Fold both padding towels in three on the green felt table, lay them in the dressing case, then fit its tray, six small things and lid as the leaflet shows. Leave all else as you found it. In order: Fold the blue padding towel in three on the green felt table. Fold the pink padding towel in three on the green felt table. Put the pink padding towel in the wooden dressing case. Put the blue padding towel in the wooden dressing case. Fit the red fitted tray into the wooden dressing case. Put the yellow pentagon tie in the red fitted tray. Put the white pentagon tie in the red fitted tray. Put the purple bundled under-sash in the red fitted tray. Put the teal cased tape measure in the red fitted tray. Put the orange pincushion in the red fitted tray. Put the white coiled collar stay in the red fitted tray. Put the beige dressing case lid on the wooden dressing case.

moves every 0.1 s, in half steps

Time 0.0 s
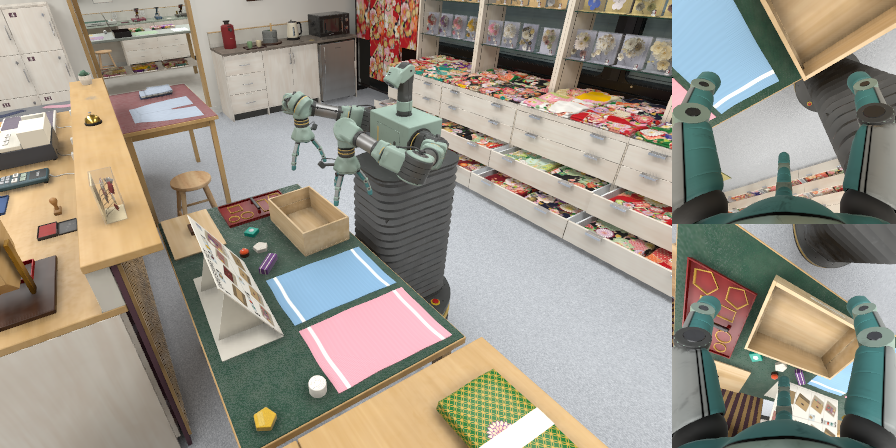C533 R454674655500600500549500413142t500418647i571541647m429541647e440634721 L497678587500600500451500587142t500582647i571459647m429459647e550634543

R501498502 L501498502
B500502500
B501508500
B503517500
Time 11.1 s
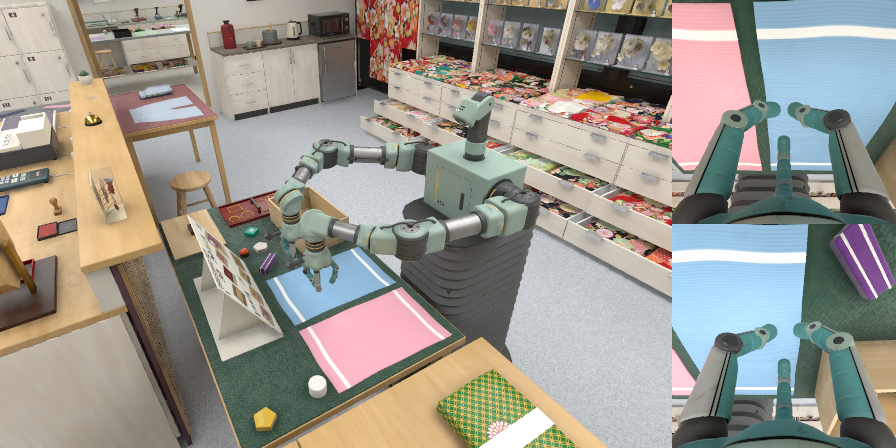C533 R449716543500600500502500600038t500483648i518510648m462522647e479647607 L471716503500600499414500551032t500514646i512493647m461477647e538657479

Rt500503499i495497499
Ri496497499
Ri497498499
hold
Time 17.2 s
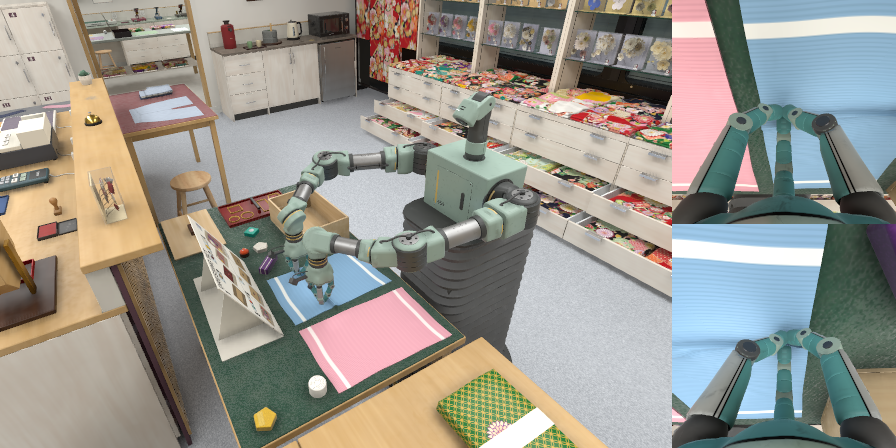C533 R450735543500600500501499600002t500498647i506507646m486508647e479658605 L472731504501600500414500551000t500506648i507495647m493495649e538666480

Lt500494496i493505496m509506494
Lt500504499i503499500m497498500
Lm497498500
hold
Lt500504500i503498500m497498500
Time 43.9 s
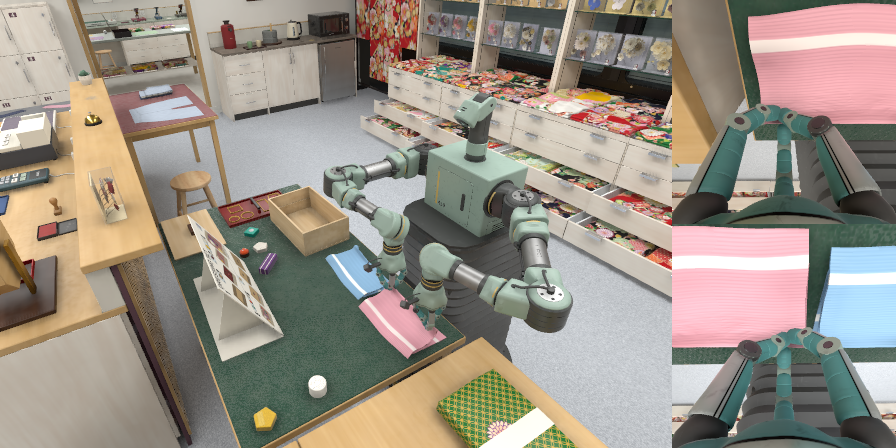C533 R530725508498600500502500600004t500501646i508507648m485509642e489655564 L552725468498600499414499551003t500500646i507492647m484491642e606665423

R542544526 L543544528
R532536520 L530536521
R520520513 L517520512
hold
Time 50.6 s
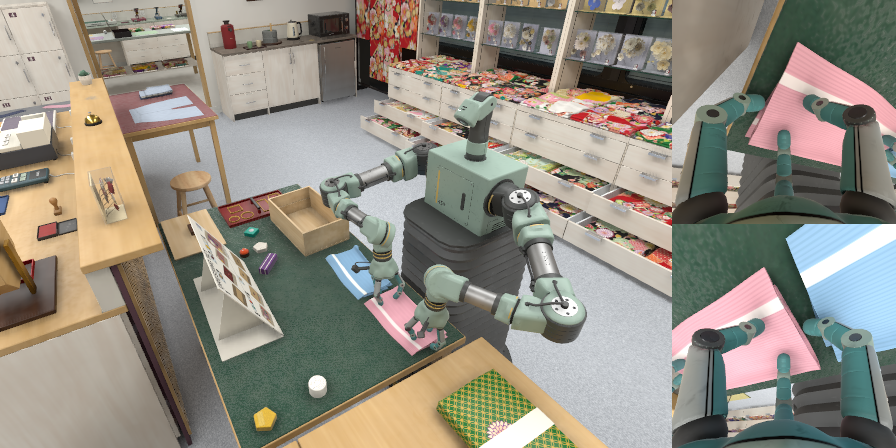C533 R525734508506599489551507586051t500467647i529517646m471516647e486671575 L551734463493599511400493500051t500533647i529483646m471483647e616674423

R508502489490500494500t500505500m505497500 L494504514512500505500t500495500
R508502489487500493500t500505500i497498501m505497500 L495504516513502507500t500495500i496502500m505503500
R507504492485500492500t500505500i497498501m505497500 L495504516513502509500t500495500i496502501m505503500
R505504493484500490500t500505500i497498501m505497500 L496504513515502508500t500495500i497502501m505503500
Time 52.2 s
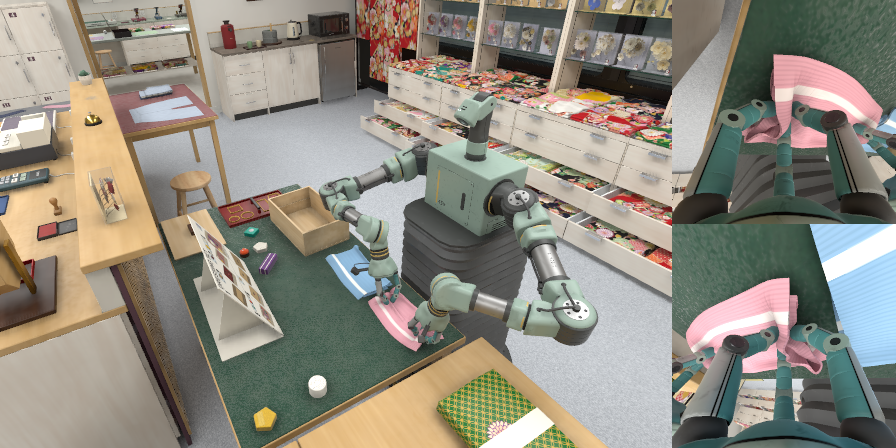C533 R527734505516595472552517584012t500488648i514508647m489507649e485679583 L548734467483595528401483498014t500514648i514492647m488493649e623677423

Rt500509495i491495495m513492492 Lt500486493i487507493m517510490
Rt500515492i484490491m521488487 Lt500481490i481511488m524513485
Rt500519491i479488488m524486484 Lt500481490
Ri480488488
Rt500517491
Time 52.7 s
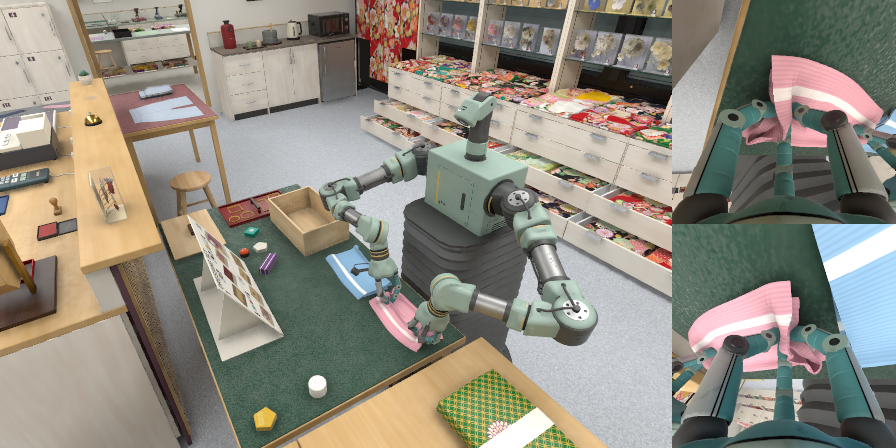C533 R527734504516595471552517584008t500490647i512508646m491506648e485679583 L548734467483595528401483498009t500513647i513493646m491495647e623677423

R502490504503500501500 L500488504499500498500
R501468506505498502500 L500466509496500497500
R498436510506498504500 L496434515493500495500
R496404515510498506500t500514493i484490491m519488487 L491404522490500494500t500487494i486507493m515509491
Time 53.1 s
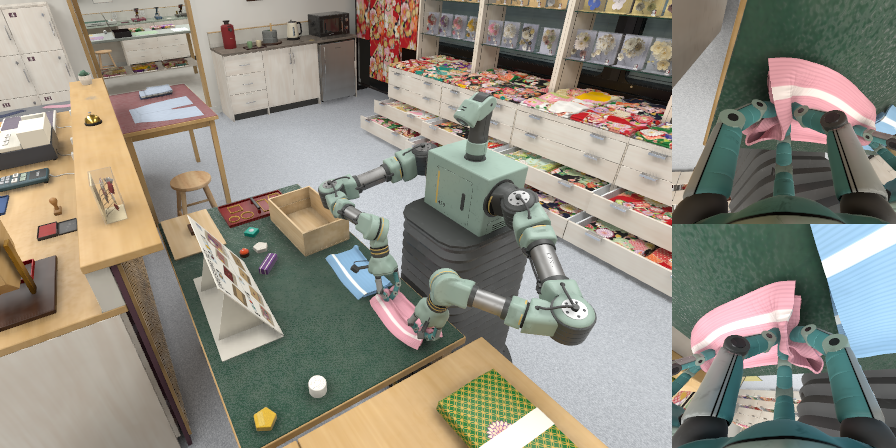C533 R527730505515595474552515584007t500490647i512508646m492506648e484675582 L548730468485595526401485499009t500512647i513493646m492495647e621675423

R488390529513500507500t500509495i489493494m514491491 L482390536487500493500t500491496i491505496m510506495
R478394545513500507500t500508496i491494495m512492493 L472394552487500493500
R463412564513500507500i491494495e484426539 L462410571487498491500
R452432578513498507500e485442559 L450432588487498493500
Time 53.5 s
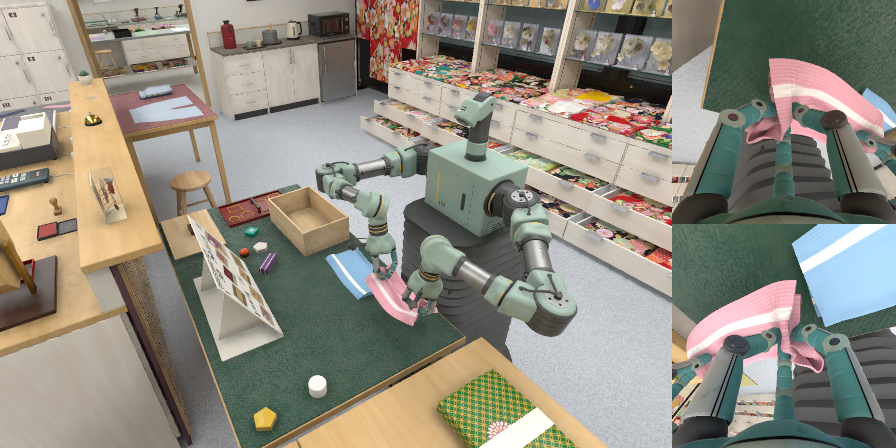C533 R523711512510598481551511585008t500490647i513508647m491506648e482659584 L544711475489598519401489499010t500513647i514493647m491494647e605667423

R444448589513498507500 L444448598487498493500
R442456594512498505500 L441456601487498493500
R440460595512498505500 L439460602490498494500
R440462595510498506500 L439460602490498494500
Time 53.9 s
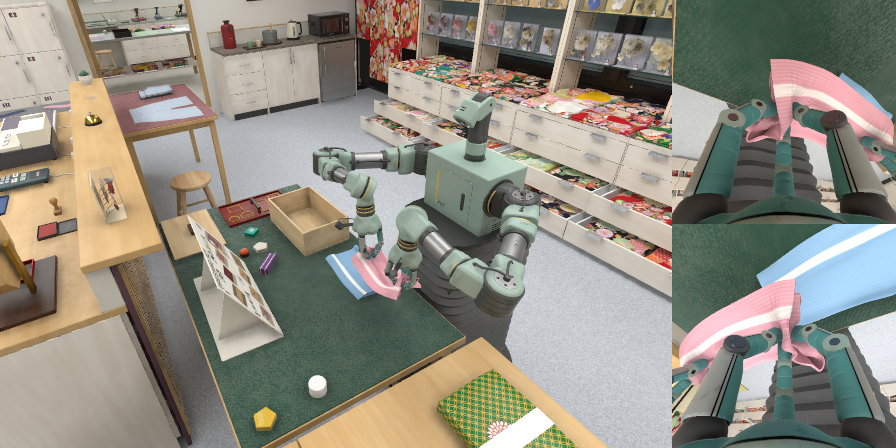C533 R512703528507599488550507587008t500490647i513508647m491506648e479650599 L533703493493599511400493498010t500513647i514493647m492494647e578660433

R442462594510498506500 L441462601490498494500
R442460594511498508500 L441460601488498495500
R443460591513498507500 L442462598491498496500
R444462589513498507500 L443462596491498496500
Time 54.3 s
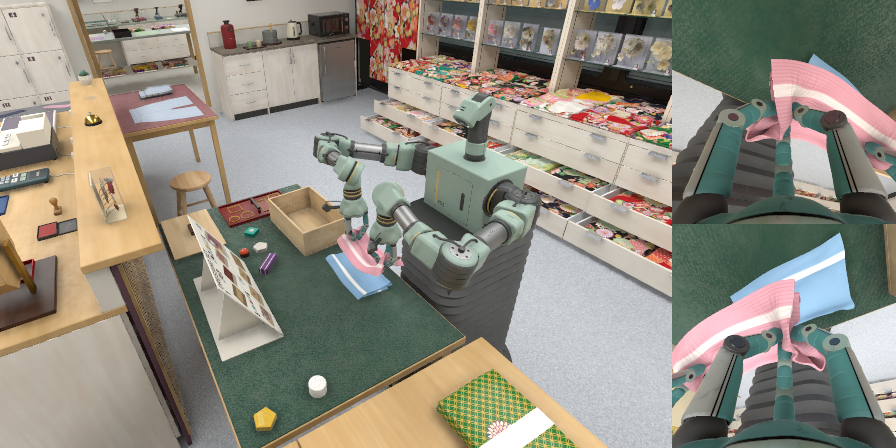C533 R500696546503600494548504588008t500490647i513508647m492506648e480642616 L522696511497600504400497498010t500513647i514493647m492494647e557651449

R451468576511498504500 L452468582491498496500
R464474558506498504500 L463474564
R479482535 L479484538497500499500
R492490515504500503500 L493492517
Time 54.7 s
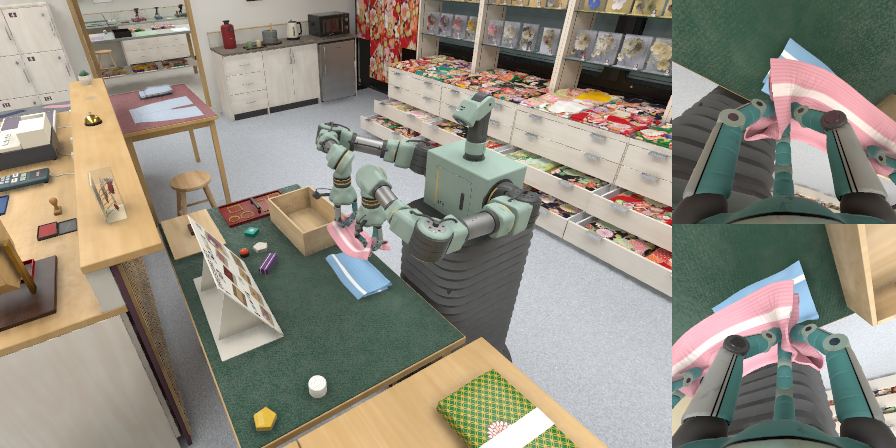C533 R493692558501600498547501588008t500490647i513508647m492506648e483638627 L514692524500600500400500497010t500512647i514493647m492494647e547645463

L501496502500500500500
hold
R504498498
hold
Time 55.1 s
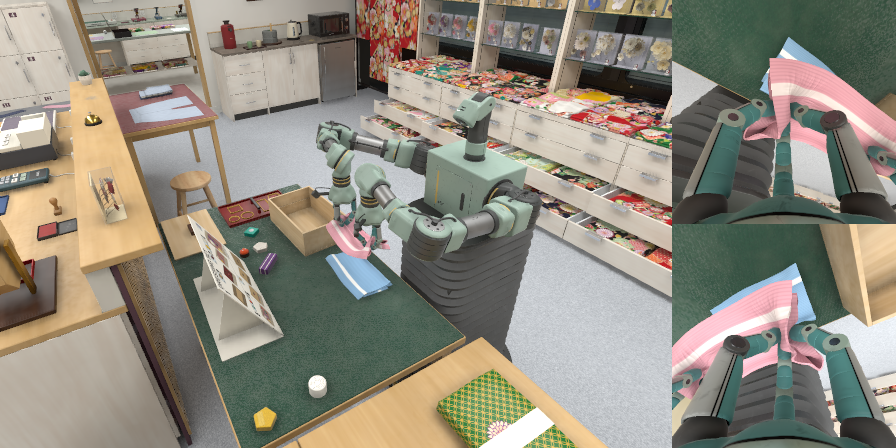C533 R492691558500600500547500588008t500490647i513508647m492506648e483638627 L513691524500600500400500497010t500512647i514493647m492494647e547645464

hold
hold
R504498496 L505498497
L504498496
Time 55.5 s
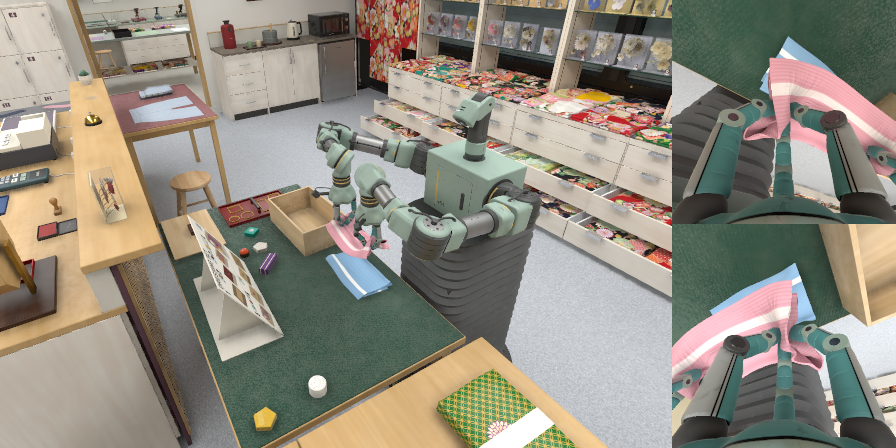C533 R492691558500600500547500588008t500490647i513508647m492506648e483638627 L513691524500600500400500497010t500512647i514493647m492494647e547645464

hold
hold
hold
hold
B500495500
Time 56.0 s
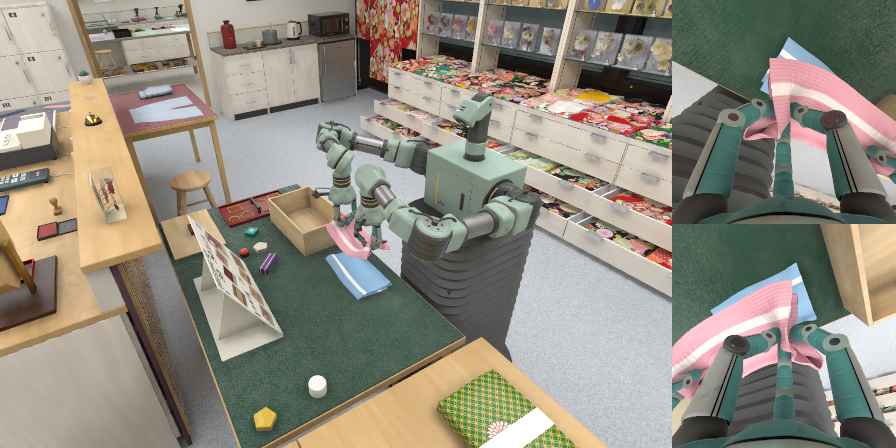C533 R492692558500600500547500588008t500490647i513508647m492506648e483638627 L513692524500600500400500497010t500512647i514493647m492494647e547645464

B500487500
B500477500
B501468500
B501460500
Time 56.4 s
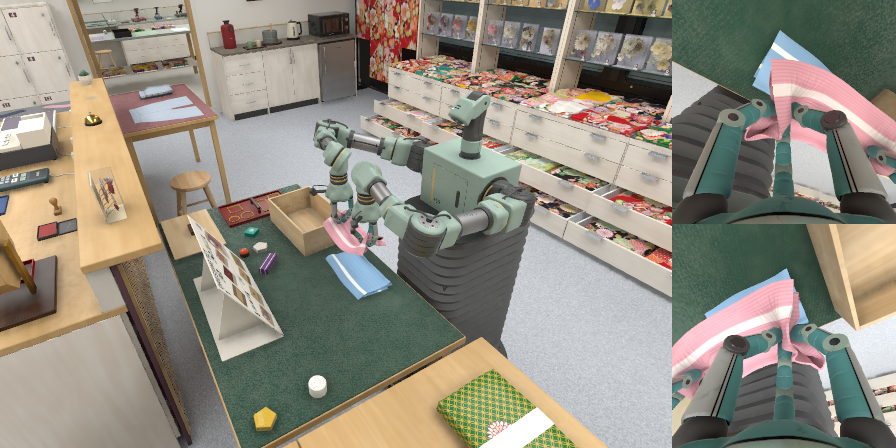C533 R490691562500600500547500588008t500490647i513508647m492506648e479638634 L511691528500600500400500497010t500512647i514493647m492494647e542645471

B501452501
B501446501
B501441501
B501438500
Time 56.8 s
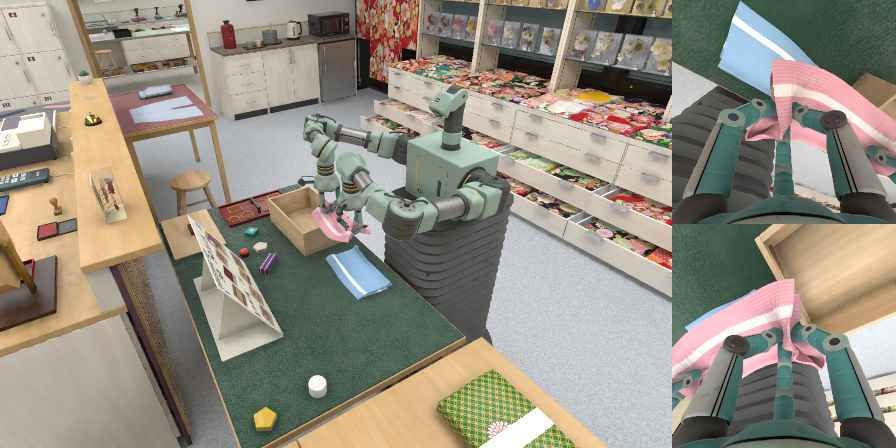C533 R479691581500600500547500588008t500490647i513508647m492506648e467638653 L500692547500600500400500497010t500512647i514493647m492494647e531645490

B501435500
B501435500
B501435501
B501438501
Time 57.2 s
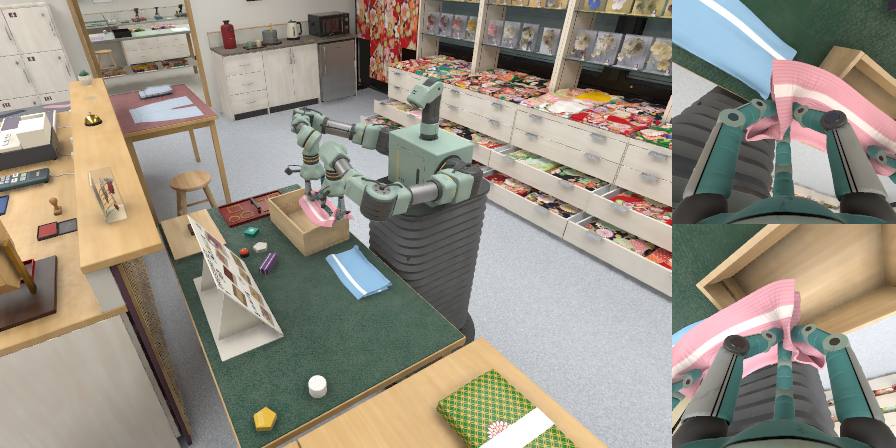C533 R463692607500600500547500588008t500490647i513508647m492506648e453638676 L484692574500600500400500496010t500512647i514493647m492494647e518645514

B501441500
B501446500
B501452500
B501460500
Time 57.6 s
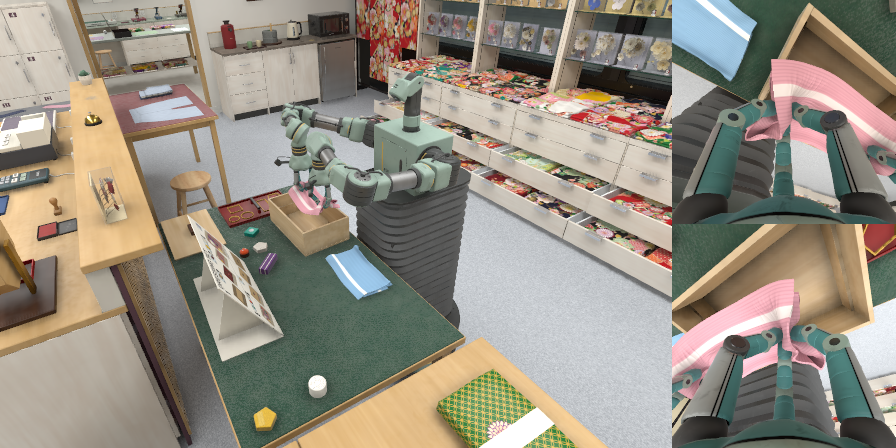C533 R451692627500600500547500588008t500490647i513508647m492506648e441638696 L472692594500600500400500496010t500512647i514493647m492494647e506645533

B501468500
B500476501
B500486501
hold
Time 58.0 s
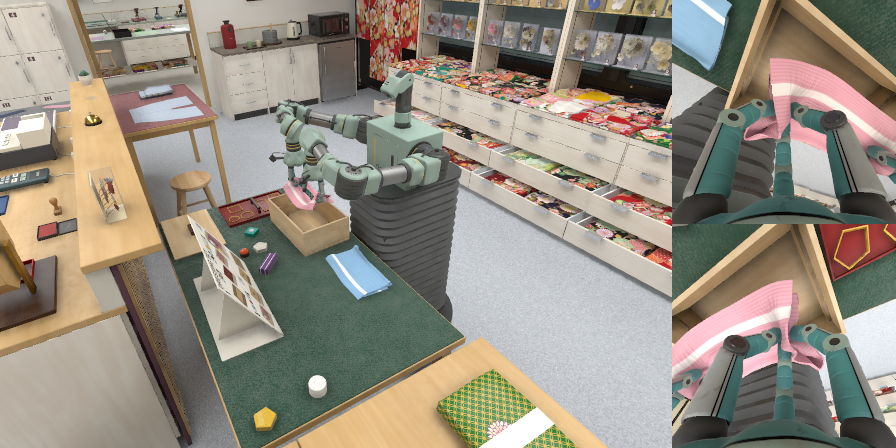C533 R446692636500600500547500588008t500490647i513508647m492506648e436638705 L467692602500600500400500496010t500512647i514493647m492494647e501645542

hold
hold
hold
hold
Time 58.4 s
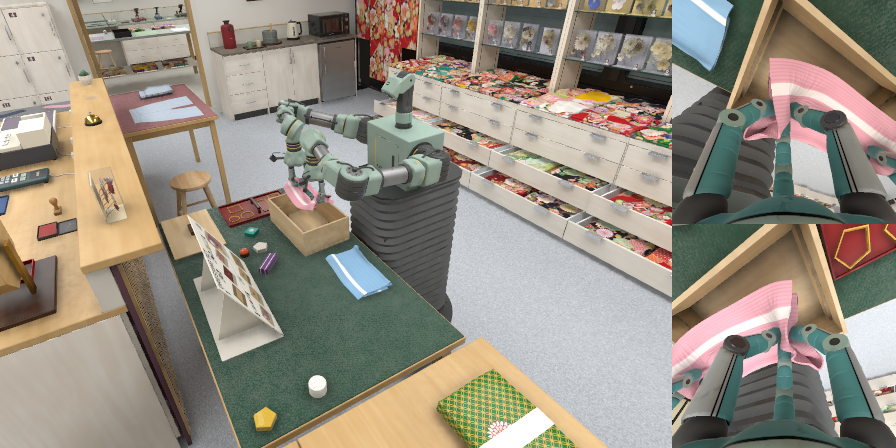C533 R446691635500600500547500588008t500490647i513508647m492506648e436638705 L467692602500600500400500496010t500512647i514493647m492494647e501645542

hold
hold
hold
hold
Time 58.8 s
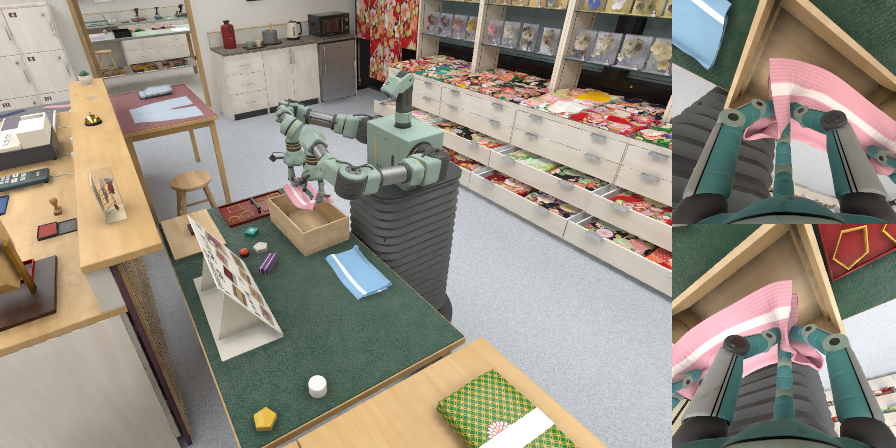C533 R446692636500600500547500588008t500490647i513508647m492506648e436638705 L467692603500600500400500496010t500512647i514493647m492494647e501645543

R502520499 L502520499
R501546502 L500546500
R499578503 L498580501
R498596501 L497598499
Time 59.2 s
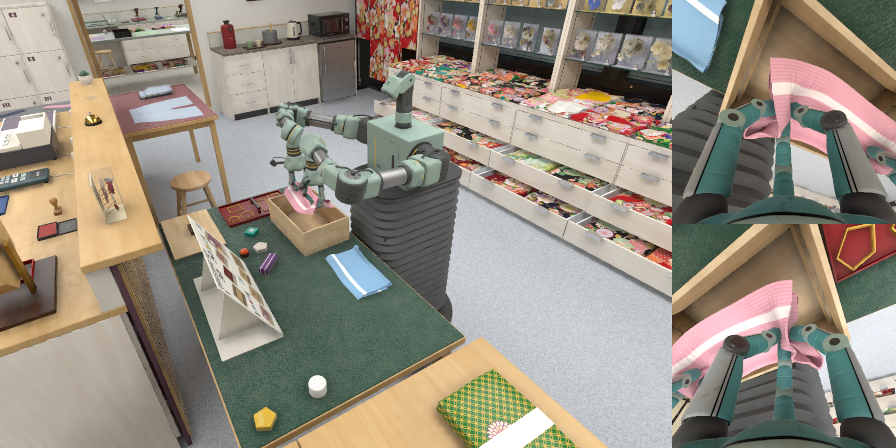C533 R445699636500600500547500588008t500490647i513508647m492506648e435642706 L467699602500600500400500496010t500512647i514493647m492494647e500650542

R497604499 L497606499
R499602498 L496600497
R496588496 L496588496
R495576494 L494576492
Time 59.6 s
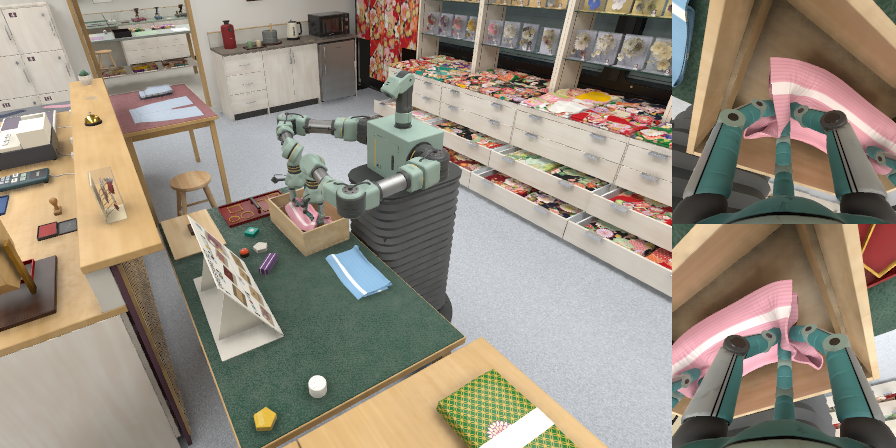C533 R444718636500600500547500588008t500490647i513508647m492506648e434653705 L465718602500600500400500496010t500512647i514493647m492494647e500662542

R492564493 L492566493e505552502
R493558495 L492558493e505546502
R496544496 L495544494e505538502
R498532496 L498532496500502500500
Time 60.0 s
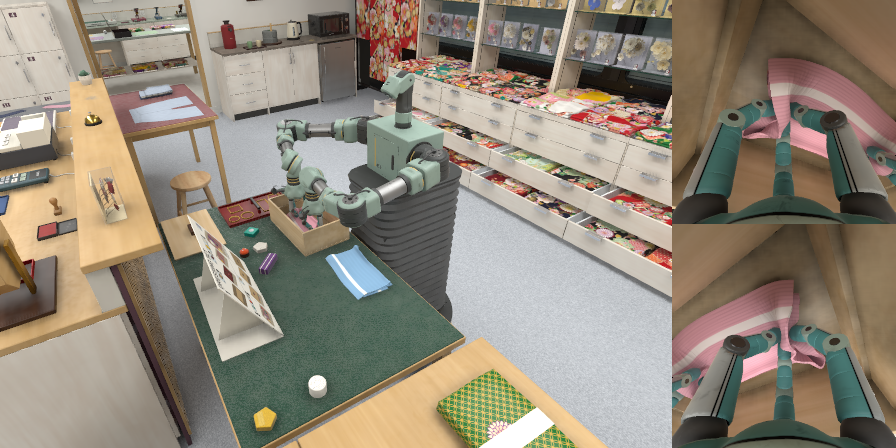C533 R443729635500600500547500588008t500490647i513508647m492506648e434660704 L464729601500600500400500496010t500512647i514493647m492494647e501671542

R499516498 L501516497
L502506499
Rt500509496i489494495m512492493
Rt500510495i487492493m514490491
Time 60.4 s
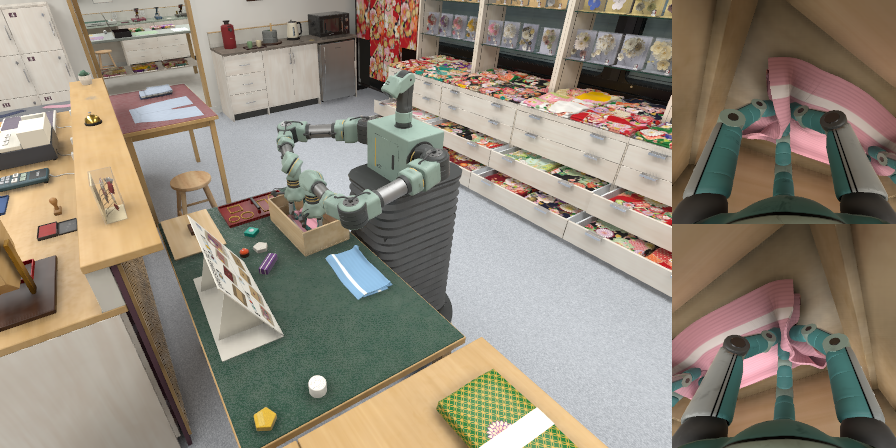C533 R442731635500600500547500588008t500490647i513508647m492506648e434661704 L463731601500600500400500497010t500512647i514493647m492494647e502672542

Rt500512494i485491492m516489490
Ri485491491m516489489 Li489505494m510507494
Rt500504496i492495494m508494493 Lt500498497i495502496m503503496
Rt500488499i505503498m492503498 Lt500511499i506496499m489495499
Rt500478500i514508500m481510499 Lt500520500i513491500m480490500
Rt500477501i516509501m478512501 Lt500520500i514491500m479489501
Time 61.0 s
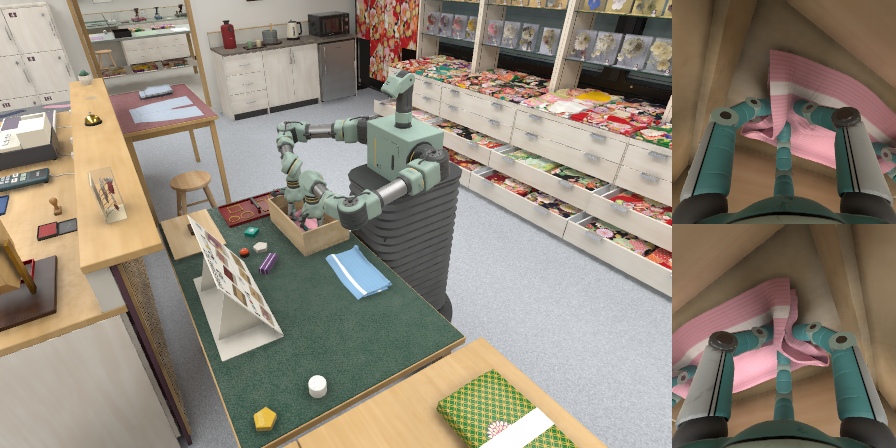C533 R442732635500600500547500588029t500476646i520512646m483510646e434662704 L463732601500600500400500497032t500525647i521488646m481489646e502672542

Rt500485501i514508501m482510501 Lt500513500m485492501
Rt500495500i506504500m492505500 Lt500505500i505497500m494497500
Ri501501500m497502500 Lt500501500
hold
hold
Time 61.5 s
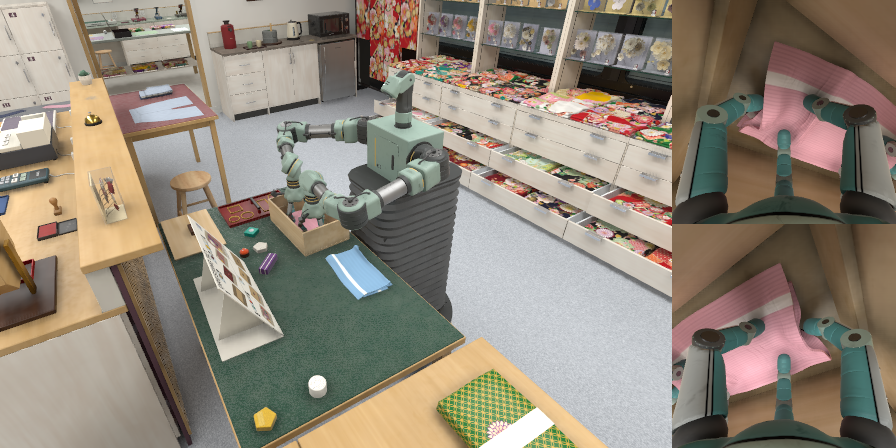C533 R442732635500600500547500588051t500467647i529517647m471517646e434661704 L463732601500600500400500497050t500533647i529483647m472484646e502672542

R504472498m501500500 L502472499
R504442498 L502442499
R502404499 L502404499
R504384498 L505386497
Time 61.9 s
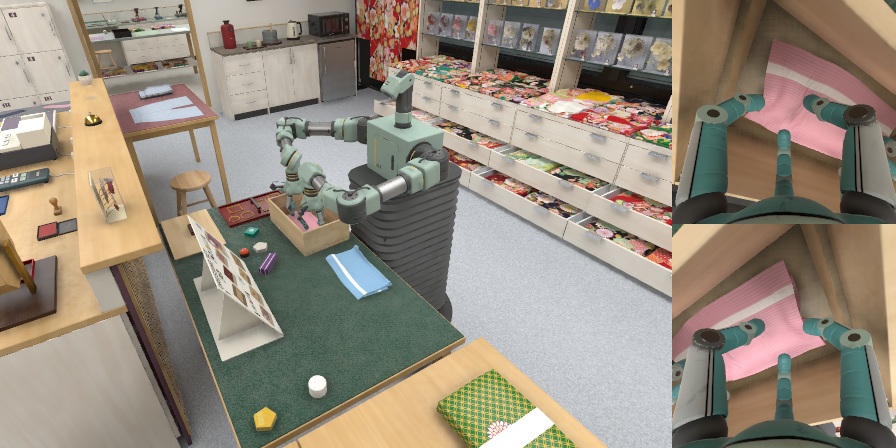C533 R442721635500600500547500588050t500467647i529517647m472517646e434657704 L463721601500600500400500497050t500533647i529483647m472484646e501666542

R511374490 L511376490
R520382477500502500500 L521382474501500502500
R538412452499502498500 L538412443503502501500
R555446427499504498500 L556444416504504503500
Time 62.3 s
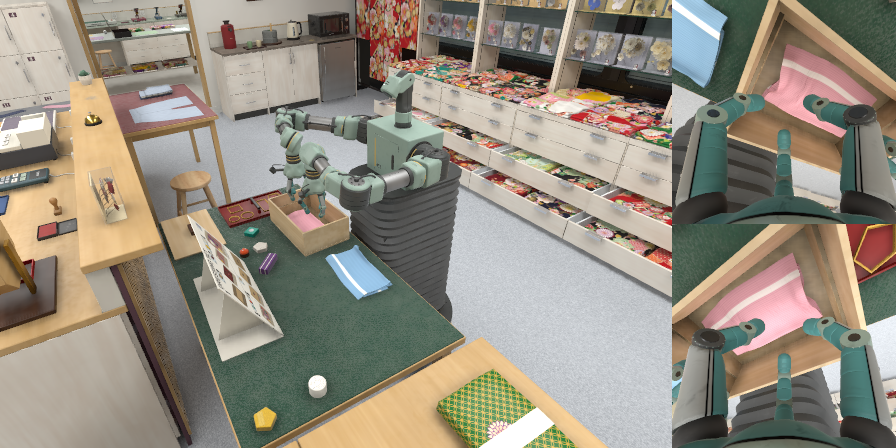C533 R446702630500600499548501588050t500467647i529517647m472517646e434645700 L467702595499600501400499498050t500533647i529483647m472484646e504652537

R570474411496504497500 L569474396505504502500e583498407
R571486406496504497500 L572486390505504502500e596506405
R572494408496504497500 L572496390504504500500e603512410
R571498409495504498500 L572498394503504501500
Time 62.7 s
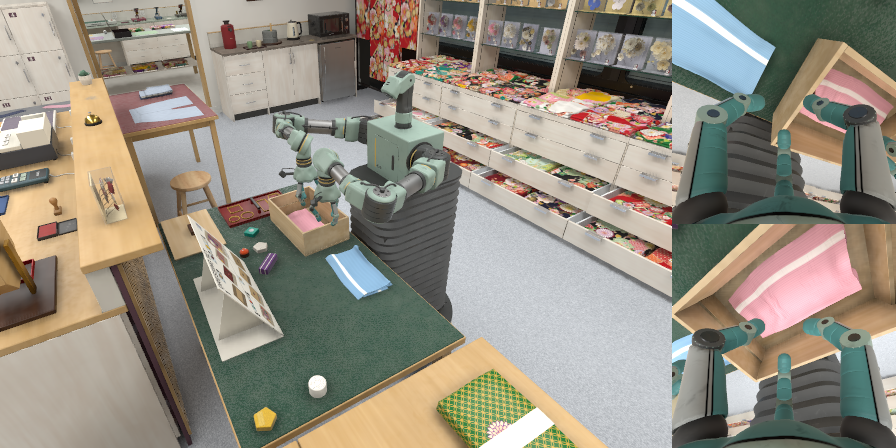C533 R459699612502600497550501587050t500467647i529517647m472517646e433644682 L480699575498600504400498500050t500533647i529483647m472484646e521652520

R573502410495504498500 L572502394503504501500
R571502409495506498500 L572502394504504503500
R571502410495506498500 L571502393504504503500
R571504409494504496500 L571504393505504502500
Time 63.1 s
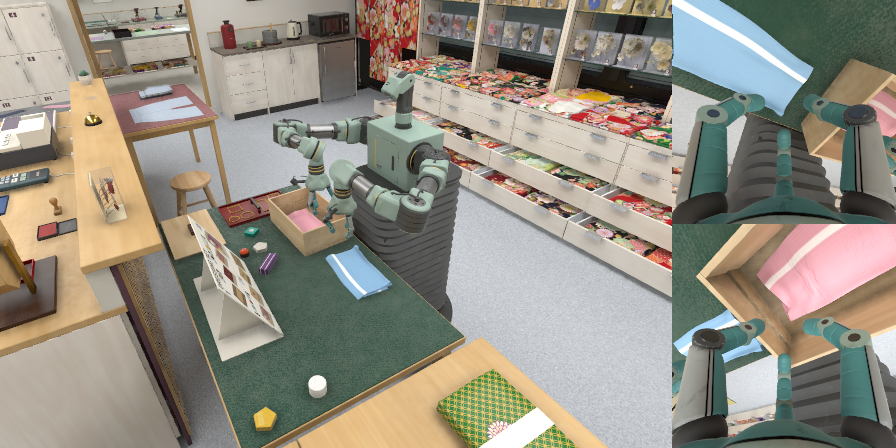C533 R472700595503600494553503585050t500467647i529517647m472517646e436646662 L493700555496600507400496503050t500533647i529483647m472484646e543653507

R571504410494504496500 L571504393503504501500
R570508411 L571508395503504501500
R567522415495504498500 L568522399503504501500
R563540421495504498500 L564540405504504503500
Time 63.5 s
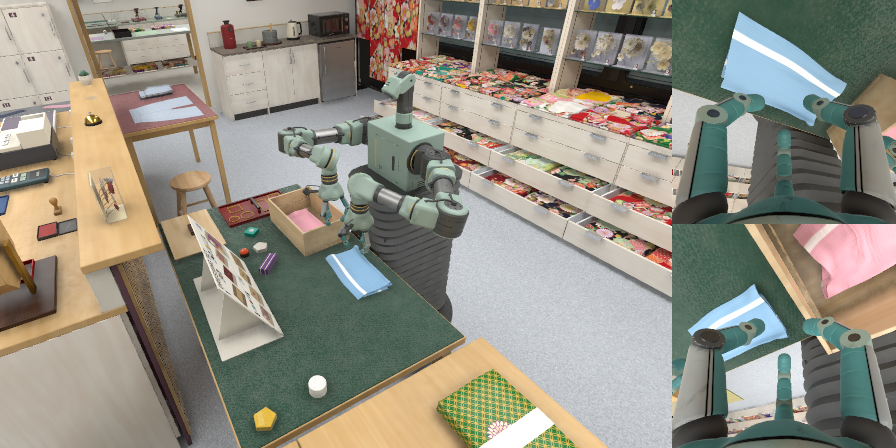C533 R484703579504600492555505583050t500467647i529517647m472517646e442648644 L506703535495599509400495505050t500533647i529483647m472484646e568654501

R555564432 L557564418503504501500
R545578442496502497500 L546576432503504501500
R531572460497502499500 L532570453
R521554476497502499500 L521552470
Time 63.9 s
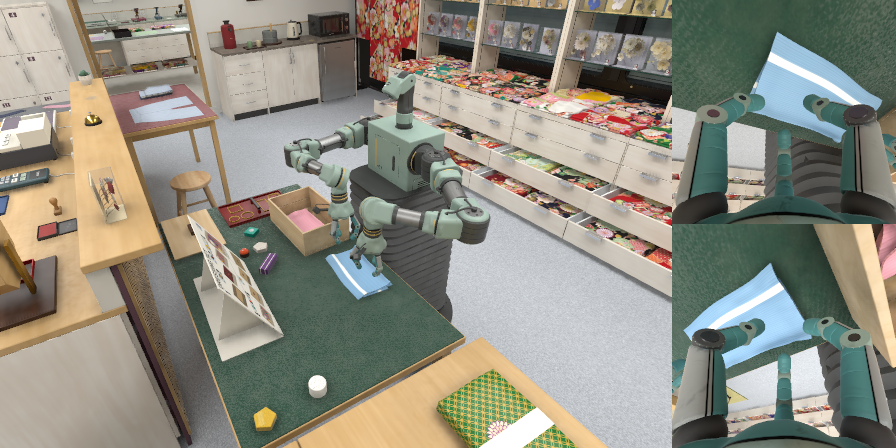C533 R492715569505599491556505583050t500467647i529517647m472517646e449658633 L513715524495599512400494507050t500533647i529483647m472484646e584659500

R511528490 L512528487
L505510497
hold
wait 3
L500496504
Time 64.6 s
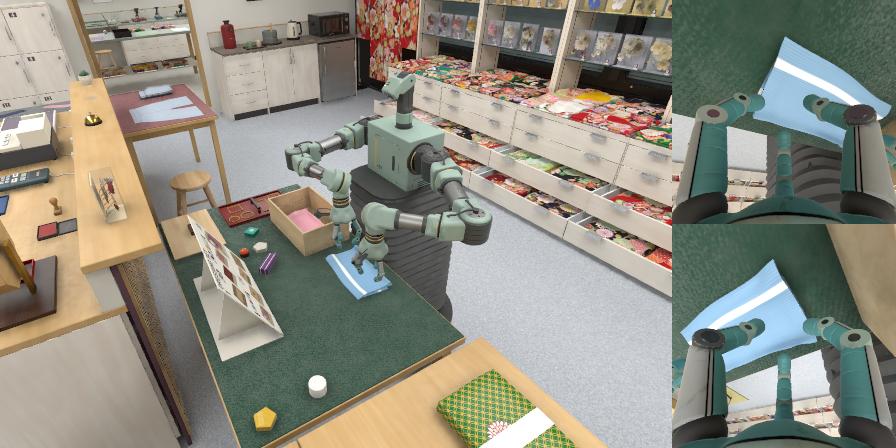C533 R493719567505599490557506582050t500467647i529517647m472517646e450660631 L514719522495599511400494507050t500533647i529483647m472484646e586661501

R498496505 L498496505
hold
L497496504
hold
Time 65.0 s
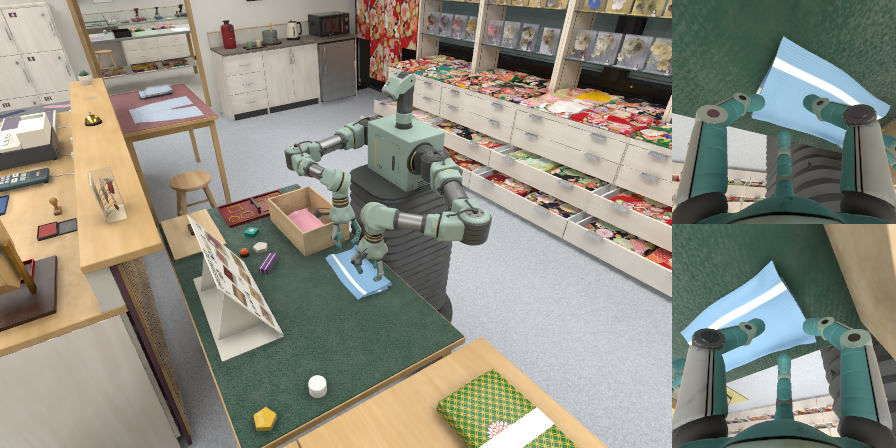C533 R492719567505599490557506582050t500467647i529517647m472517646e450660631 L514719522495599511400494507050t500533647i529483647m472484646e585661500

hold
hold
R501524502497500499500t500499500i501500500m499500500 L504522500501500502500t500501500m499499500
R500550500497498499500 L510548497501498502500
R500566500497498499500 L511564495
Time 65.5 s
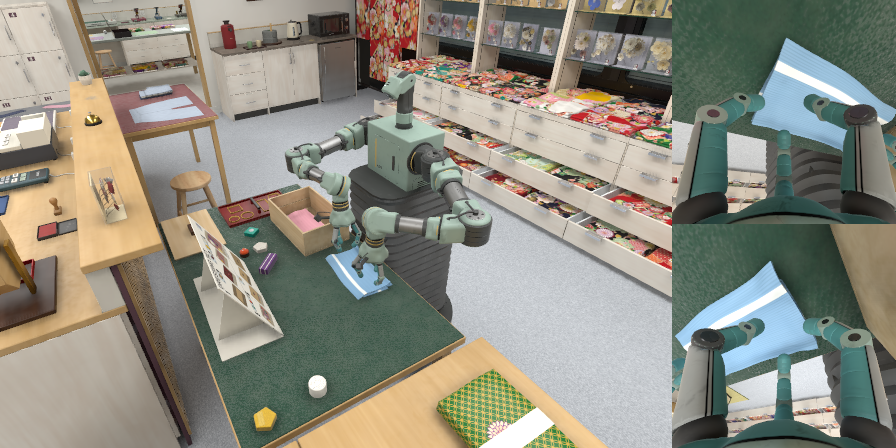C533 R492723567506599489556506582051t500466647i529517647m471517646e449663632 L515723522494599512400494507051t500534647i529483647m471483646e586662501

R500562500497498499500 L507562496501498502500
R503552501 L504552498
R501542502 L503542501
R502524504 L501522502
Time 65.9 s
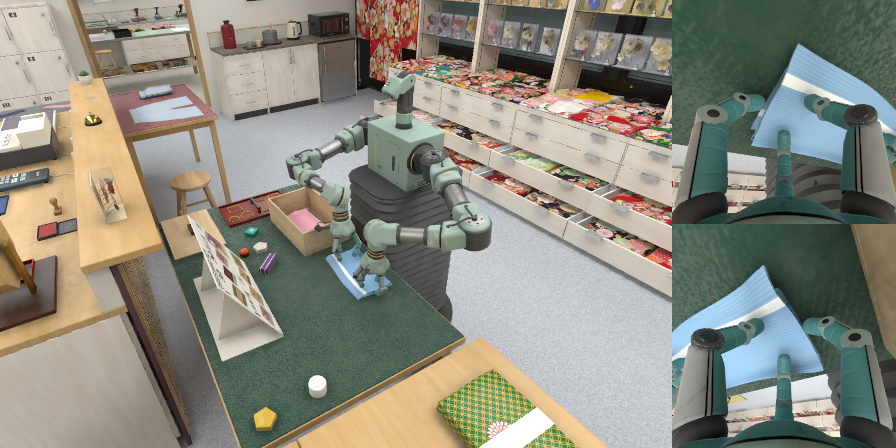C533 R492733567506599488556507583052t500466647i529517647m471517647e450671632 L515733521494599512400493506052t500534647i529483647m471483646e587666501

hold
L500502504i501500501
Ri501501501
Ri501502501 Li502500501
R500502500t500504500i497500501m504498500 Lt500496500i498502501m503502500
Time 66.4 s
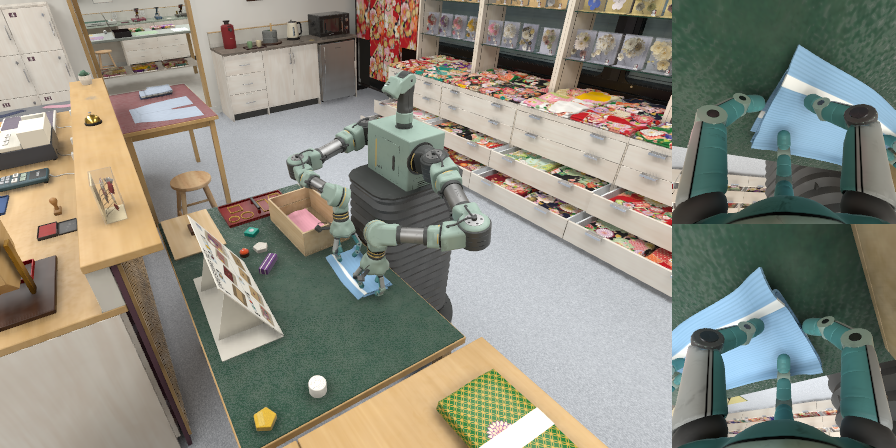C533 R492734567506599488556507583051t500466647i529516646m471517646e450671632 L515734521494599511400493506052t500534647i528483646m470483646e587666501

R503502496497500499500t500505500i497499501 L499502507503500501500t500495500i497502501m504502500
R505502493494500496500t500505500m504498500 L497502513506500504500
R506502490488500495500t500505500i496498500m504498500 L495502516512500505500t500495500i496503500m504502500
R506502490486500494500t500505500m504498500 L495502516514500506500t500495500i496503500m504503500
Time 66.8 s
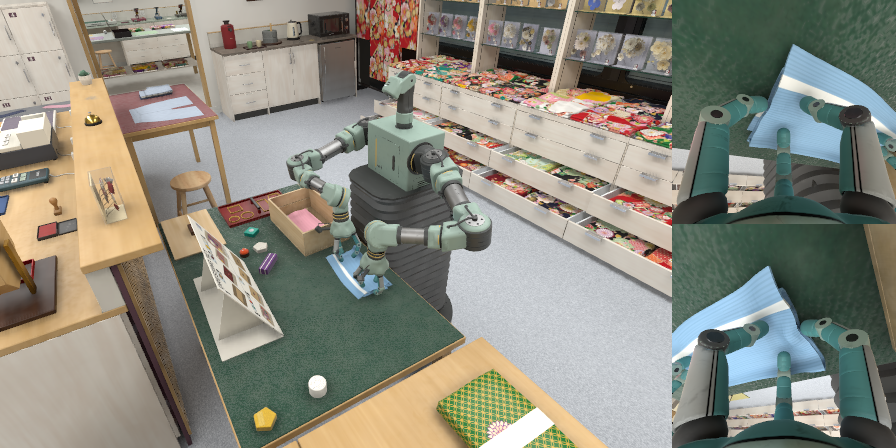C533 R493734565508598484556509583041t500472647i525515646m475514646e450672633 L515734522492599515401491506042t500528647i525485646m475485646e588667501

R506504490485500492500t500505500i497498501m504498500 L496504515516500505500t500495500
R505502493485500492500t500505500i498498501m504498500 L497502513515500508500t500495500i497502501m504503500
R504504496485500492500t500505500i498499501m504498500 L496502511515500508500t500495500i498501501m504502500
R504504496486500494500t500505500i498499501m504497500 L498502510515500508500t500495500i498501501m504502500
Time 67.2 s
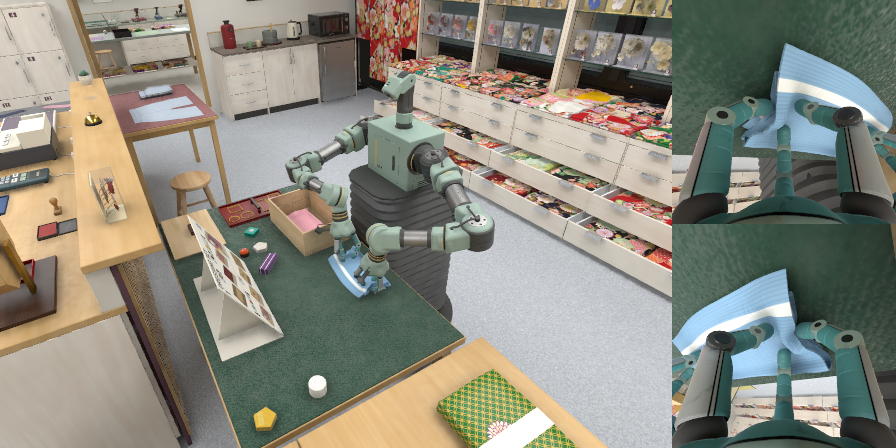C533 R494734564512596476556513582030t500478647i521512645m480512647e449676636 L514734524487596523401486504030t500522647i519489645m479488646e590667501

R504504498487500493500t500505500m504497500 L499502507512500505500t500495500i498501501m504502500
R504504498490500494500t500505500i499499502m504497500 L499502507509500504500t500495500i499501502m504503500
R503502501494500496500t500505500i499500502m504498500 Lt500495500i499500502m504503500
Rt500505500i499500502m504498500 Lt500495500i499501502m504503500
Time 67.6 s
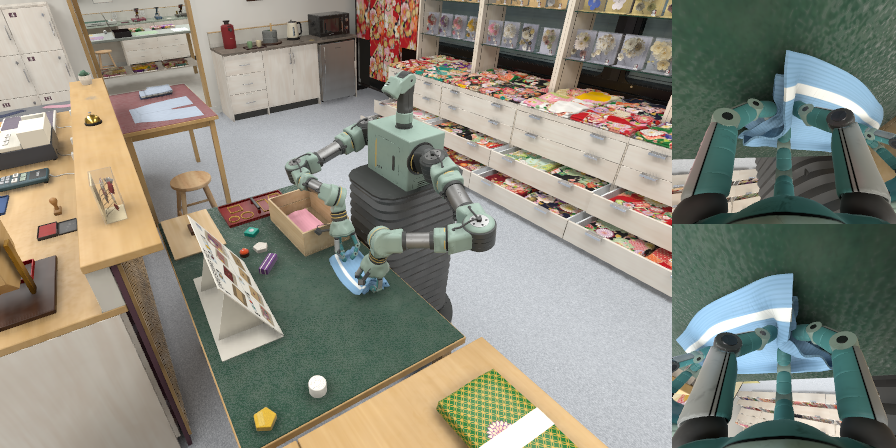C533 R494734563514595471557516581020t500484647i517510645m484509647e448679639 L513734525485595528401483504020t500516647i515491645m483490647e591668502

Rt500505500i499500502m504497500 L502500504503500501500t500495500i499501502m504503500
R501502502t500505500i498499502m505497500 Lt500495500i498501502m505503500
Rt500506500m505497500 Lt500494499i498501501
Rt500506499i498498501m506497499 Lt500493499i497502500m506503499
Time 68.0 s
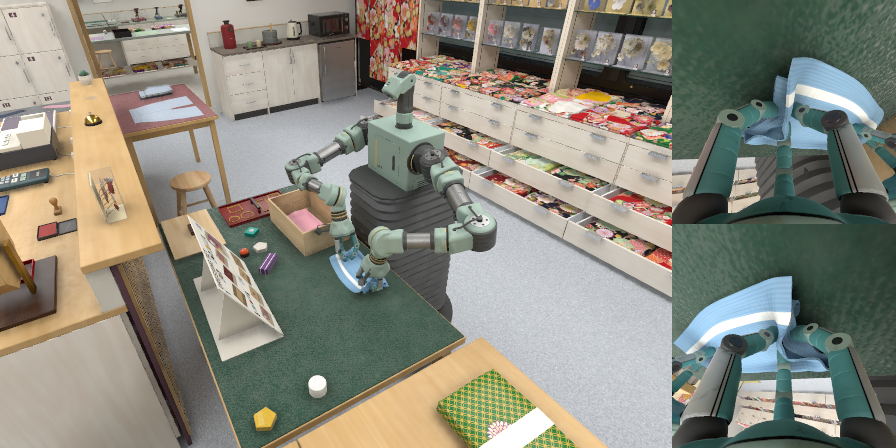C533 R494734563514595471557516581015t500487648i514509646m486508648e448679639 L513734525485595529402483503015t500514648i513492646m485492648e592668502

Rt500507499i497498501m507496499 Lt500493499i496502500m507504499
Rt500502498i496498500m505497498 Lt500498499i501500500
Ri498499500m503498498 Lt500492497i495504498m509505496
Rt500510495i493495496m512493493 Lt500486493i487508493m516509491
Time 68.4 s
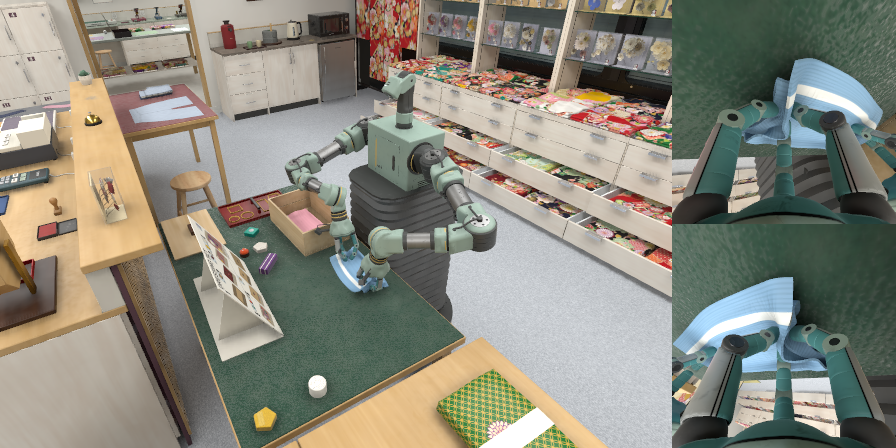C533 R494734563514595471557516581012t500488647i513508647m487507648e448679639 L513734525485595529402483503013t500513648i513492646m487493648e592668502

Rt500516493i486491492m519489489 Lt500480489i480512488m522513485
Rt500520490i481489488m524487485
Rm522488486 Lt500482490
R502494504t500516491 L500494504
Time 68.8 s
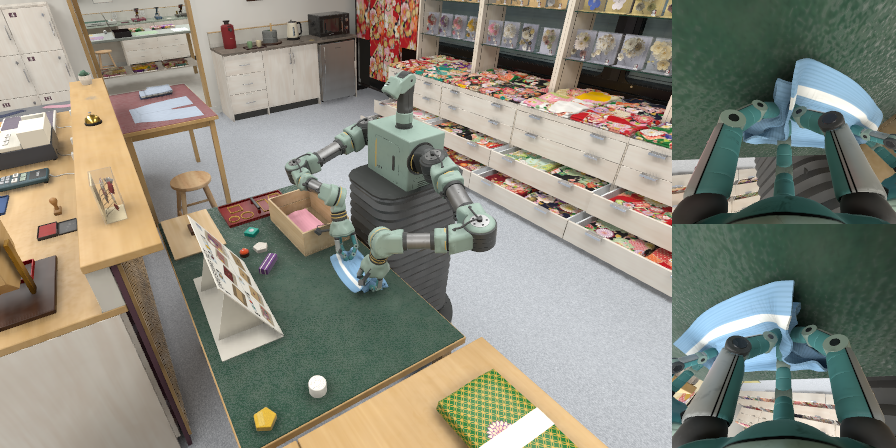C533 R494734563514595471557516581007t500492646i512509646m490505647e448679639 L513734525485594529402483504009t500510647i512493646m489494646e592668502

R501470506503500501500 L500470509496500497500
R499440512505500502500 L498438514494500496500
R496404518507500505500t500513493i486489491m517491489 L494402523491500496500t500486493i484509491m516508491
R489384528509500504500t500508496i491493495m511494494e490418494 L489384532491500496500t500491496i490506495m510505495
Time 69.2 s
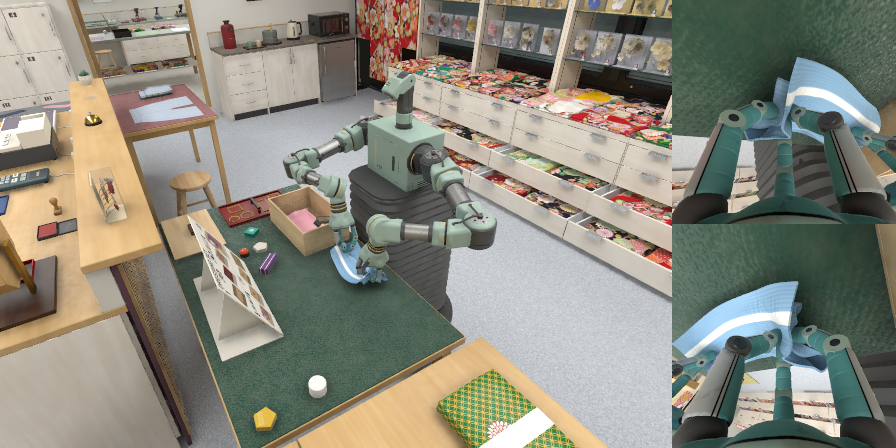C533 R494726564513595473556515581007t500492646i512509646m490505647e447672638 L513726526486596526401485504007t500509647i512493646m489495646e590665501

R480378541510498506500t500507497i492493496m510495495 L480378546491498496500t500492496i491505496m509504496
R471386555511498504500 L472384561490498494500
R463396565512498505500 L463394572490498494500i490506495
R456404573511498504500t500508496 L458404581490498494500
